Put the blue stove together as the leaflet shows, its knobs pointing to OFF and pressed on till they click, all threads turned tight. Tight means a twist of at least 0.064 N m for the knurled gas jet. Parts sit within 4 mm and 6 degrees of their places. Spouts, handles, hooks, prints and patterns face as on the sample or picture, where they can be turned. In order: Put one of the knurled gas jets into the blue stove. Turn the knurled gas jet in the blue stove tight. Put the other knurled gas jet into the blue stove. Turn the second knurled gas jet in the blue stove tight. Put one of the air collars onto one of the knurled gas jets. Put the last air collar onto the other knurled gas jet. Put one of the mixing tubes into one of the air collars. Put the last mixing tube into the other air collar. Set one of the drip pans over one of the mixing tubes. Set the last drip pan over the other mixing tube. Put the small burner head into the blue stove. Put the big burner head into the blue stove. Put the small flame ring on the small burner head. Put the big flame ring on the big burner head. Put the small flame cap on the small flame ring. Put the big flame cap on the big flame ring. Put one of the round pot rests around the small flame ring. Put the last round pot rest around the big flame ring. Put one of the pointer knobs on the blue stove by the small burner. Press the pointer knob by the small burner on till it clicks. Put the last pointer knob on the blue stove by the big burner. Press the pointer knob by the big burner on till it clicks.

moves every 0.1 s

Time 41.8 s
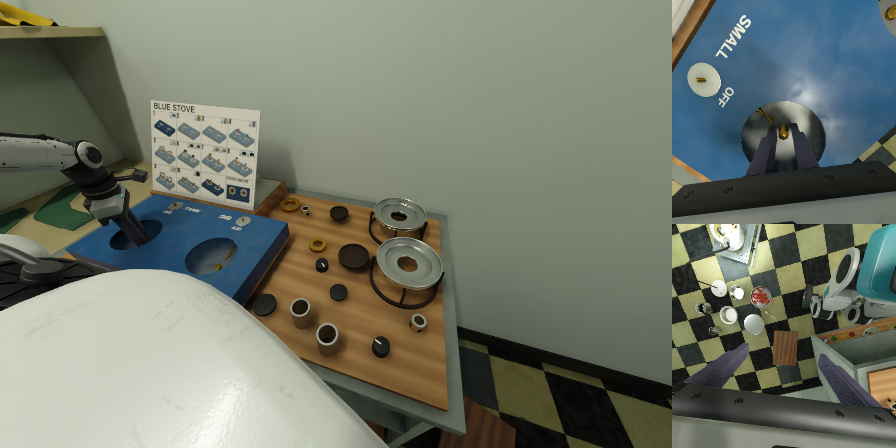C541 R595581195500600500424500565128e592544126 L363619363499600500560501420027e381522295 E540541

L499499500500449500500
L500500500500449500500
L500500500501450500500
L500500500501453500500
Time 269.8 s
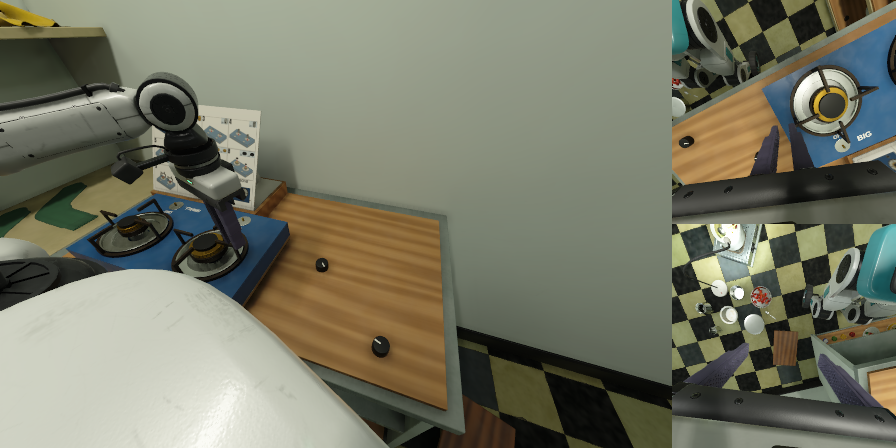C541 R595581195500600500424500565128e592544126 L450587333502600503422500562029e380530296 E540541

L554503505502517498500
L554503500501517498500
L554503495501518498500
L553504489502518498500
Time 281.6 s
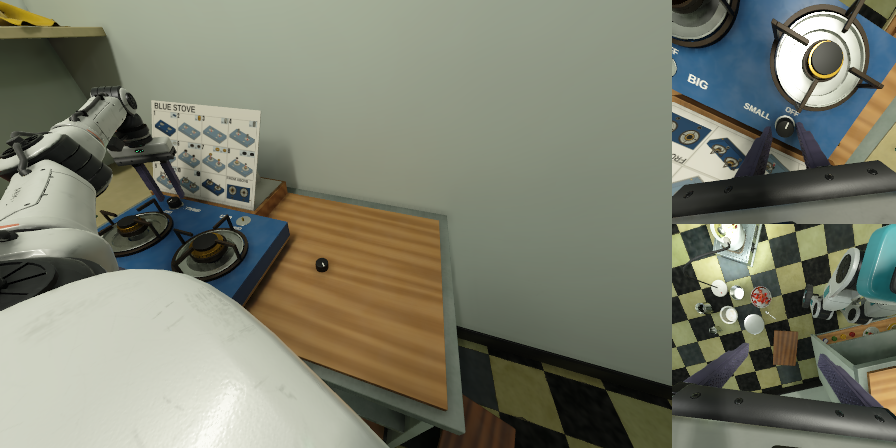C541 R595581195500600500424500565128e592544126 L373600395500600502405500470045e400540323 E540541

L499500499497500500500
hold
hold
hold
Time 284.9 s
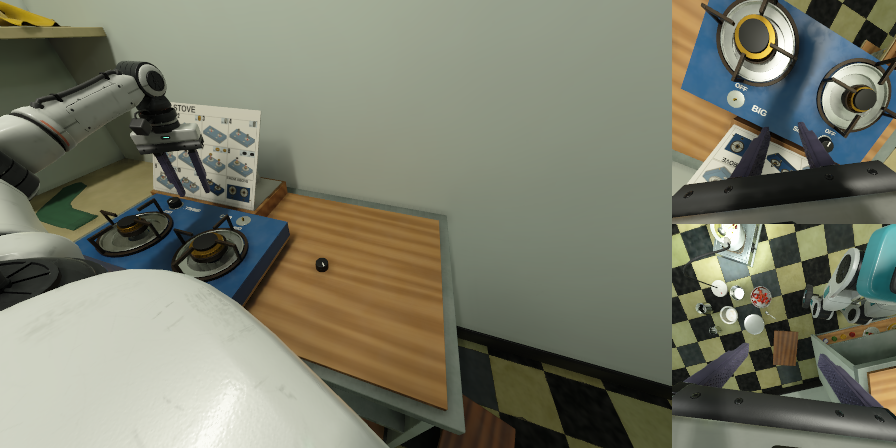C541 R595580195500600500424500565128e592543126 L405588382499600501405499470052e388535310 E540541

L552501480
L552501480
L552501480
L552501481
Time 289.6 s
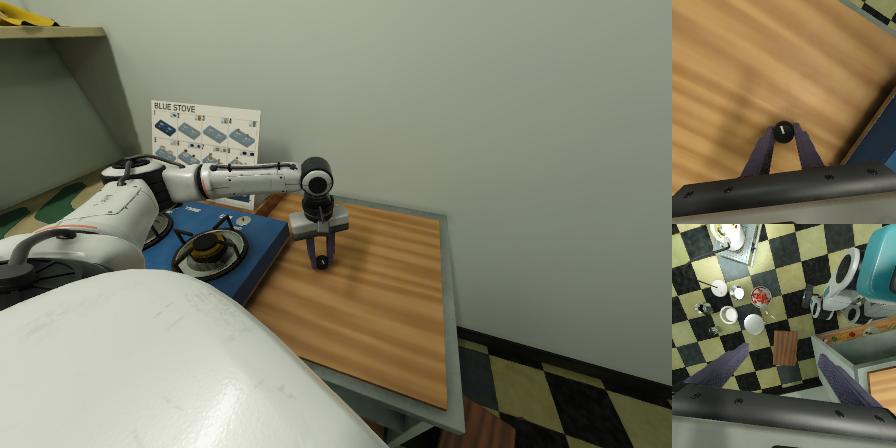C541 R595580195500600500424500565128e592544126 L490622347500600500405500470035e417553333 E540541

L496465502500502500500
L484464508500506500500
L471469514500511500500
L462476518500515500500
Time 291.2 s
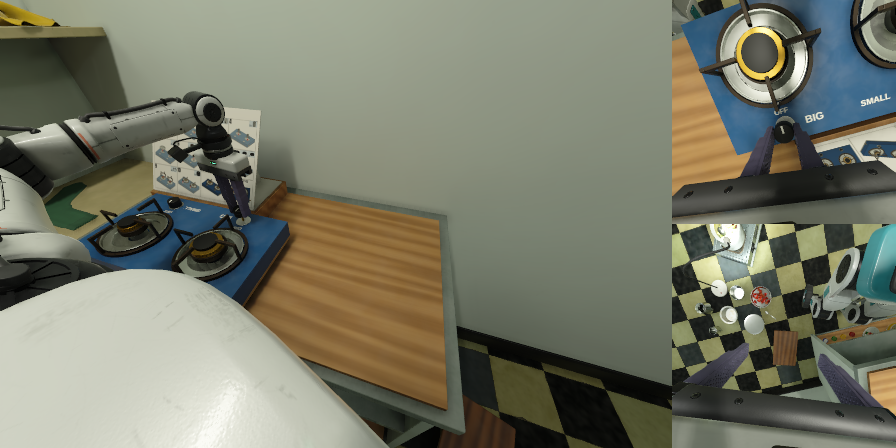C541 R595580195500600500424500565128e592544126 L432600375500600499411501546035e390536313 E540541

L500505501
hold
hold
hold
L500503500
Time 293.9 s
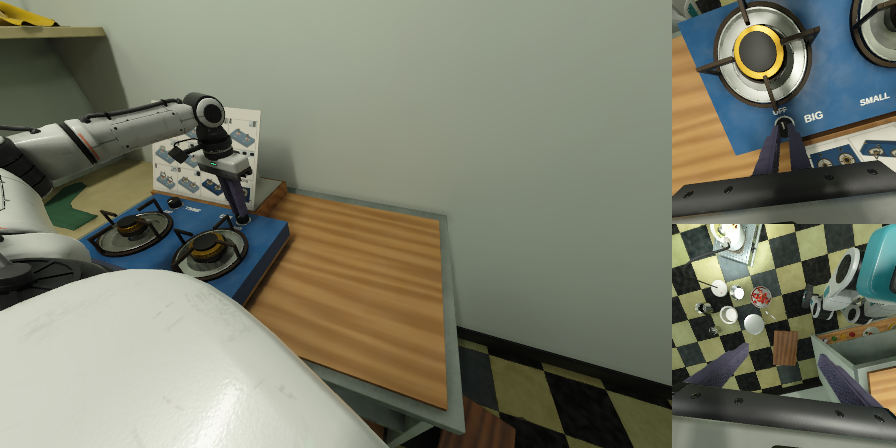C541 R595580195500600500424500565128e592544126 L432600375500600500411500546015e390535313 E540541

hold
hold
hold
L500503500
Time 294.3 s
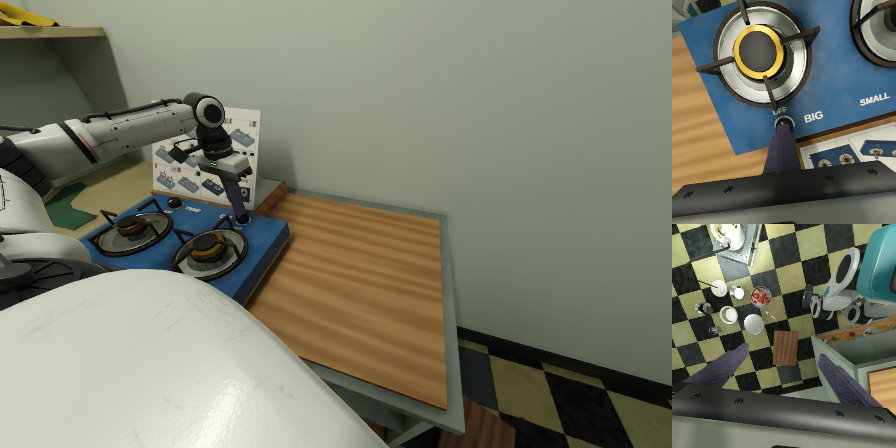C541 R595580195500600500424500565128e592544126 L432601375500600500411500546000e390535313 E540541

L500507500
L500509500
L500512500
L500515500
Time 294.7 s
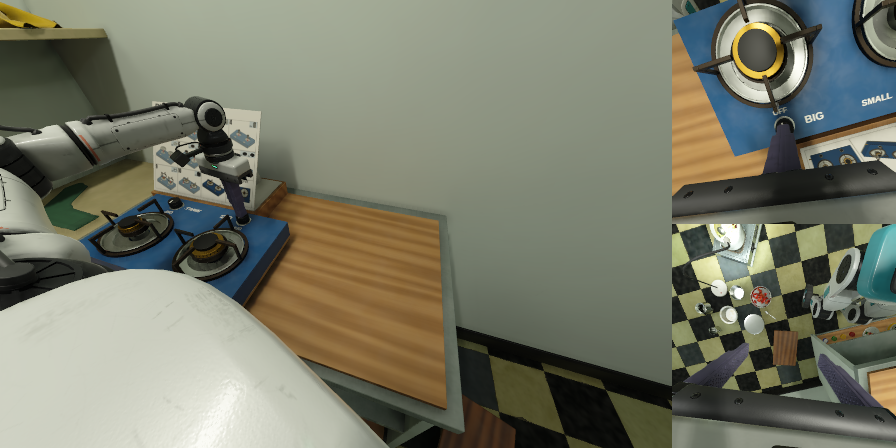C541 R595581195500600500424500565128e591544127 L432602376500600501411500545000e390535314 E540541

L500518500
L500518500
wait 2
L500512500
L500503500
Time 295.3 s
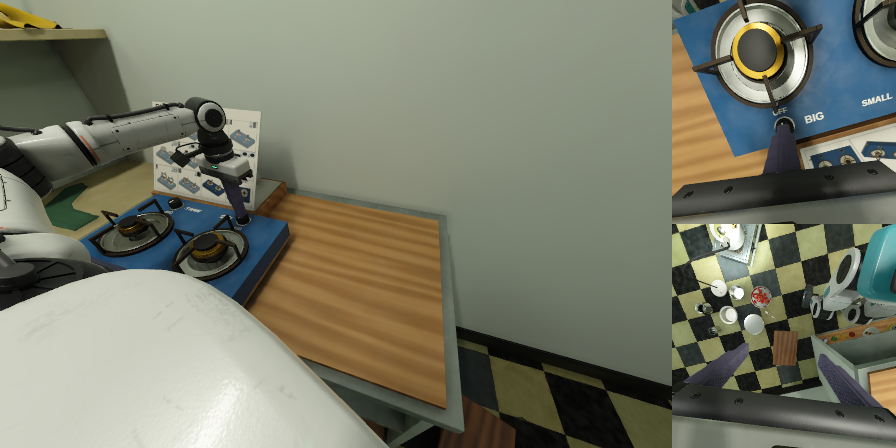C541 R595581195500600500424500565128e591544127 L432602376500600501411500545000e390535314 E540541

L500486500
L500466500
L499452497
L498449493500500500540
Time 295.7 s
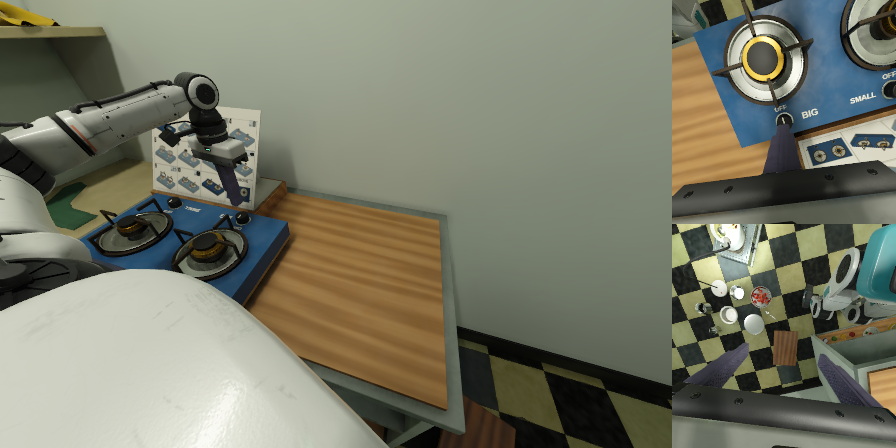C541 R595580195500600500424500565128e592543126 L432589375500600500411500546000e390535314 E540541

L494455482499500500540e496500496
L490463470499500500540e488499486
L487475462500500500540e483496477
L487486461500500500540e481491470
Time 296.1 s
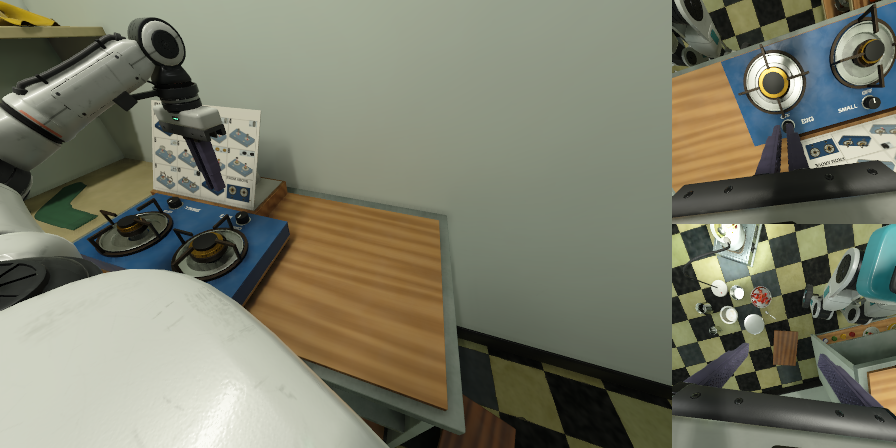C541 R595580195500600500424500565128e592543126 L428572363500600501411500546021e386535308 E540541

L490494470499500500540e486489475
L495497482499500500540e493490485
L498499492499500500540e497494493
L499500497499500500540
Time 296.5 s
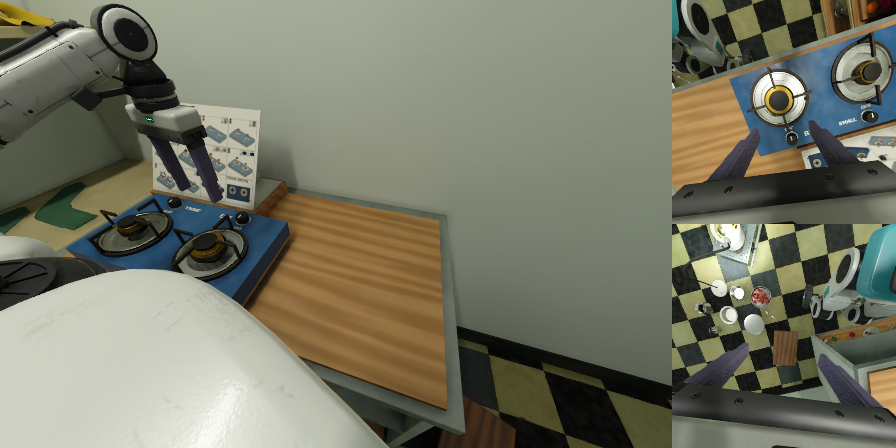C541 R595580195500600500424500565128e592543126 L425570354500600501411500546100e381531299 E540541

L500501499499500500528
hold
hold
hold
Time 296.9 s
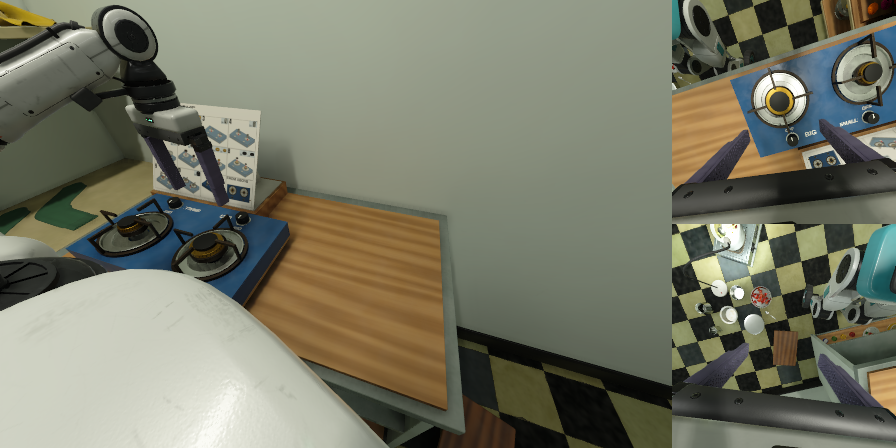C541 R595581195500600500424500565128e592544126 L425570354500600500411500546128e381531299 E540541

hold
hold
hold
hold
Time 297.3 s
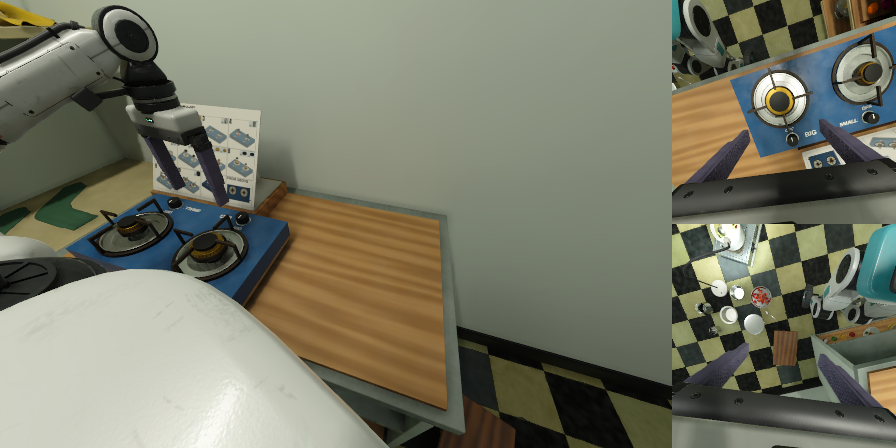C541 R595581195500600500424500565128e592544126 L425570354500600500411500546128e381531300 E540541

hold
hold
hold
hold
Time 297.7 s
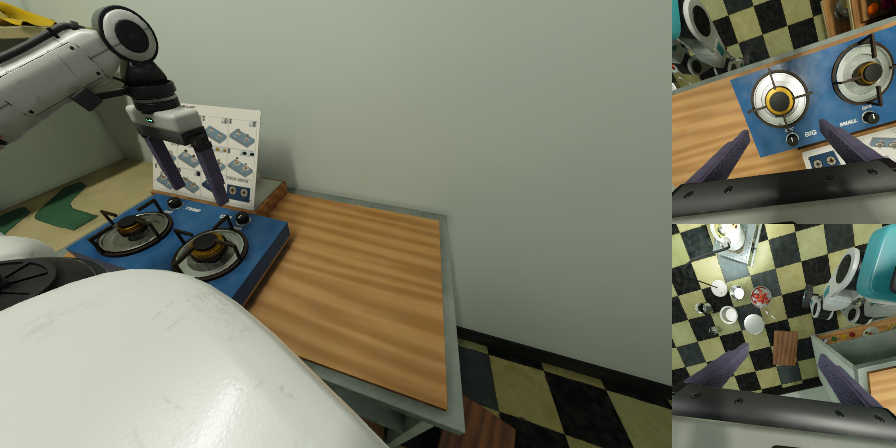C541 R595581195500600500424500565128e592544126 L425570354500600500411500546128e381531300 E540541

done
